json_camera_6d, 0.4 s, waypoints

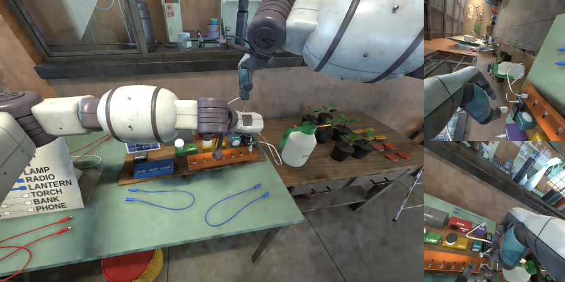R 113 -157 558, 0 76 65, 8 -65 75, 0, tips 24 49 134, 28 65 136, 9 56 79. L 125 -47 600, 4 4 100, -99 14 4, 12, tips 21 -35 153, 23 -80 154, 9 -55 93. Base. Camera 575, 0 -75 -66
{"right": {"position": [0.113, -0.157, 0.558], "rotation": [-0.997, -0.056, 0.062, 0.083, -0.652, 0.754], "gripper": 0.000, "thumb": [0.024, 0.049, 0.134], "index": [0.028, 0.065, 0.136], "middle": [0.009, 0.056, 0.079]}, "left": {"position": [0.125, -0.047, 0.600], "rotation": [0.137, 0.989, -0.047, -0.990, 0.139, 0.036], "gripper": 0.012, "thumb": [0.021, -0.035, 0.153], "index": [0.023, -0.080, 0.154], "middle": [0.009, -0.055, 0.093]}, "base": [0.000, 0.000, 0.000]}

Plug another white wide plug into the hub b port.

{"right": {"position": [0.113, -0.157, 0.558], "rotation": [-0.997, -0.056, 0.062, 0.083, -0.652, 0.754], "gripper": 0.000, "thumb": [0.025, 0.054, 0.131], "index": [0.029, 0.060, 0.133], "middle": [0.009, 0.055, 0.080]}, "left": {"position": [0.125, -0.047, 0.600], "rotation": [0.137, 0.989, -0.047, -0.990, 0.139, 0.036], "gripper": 0.012, "thumb": [0.021, -0.035, 0.153], "index": [0.023, -0.081, 0.154], "middle": [0.009, -0.055, 0.093]}, "base": [0.000, 0.000, 0.000]}
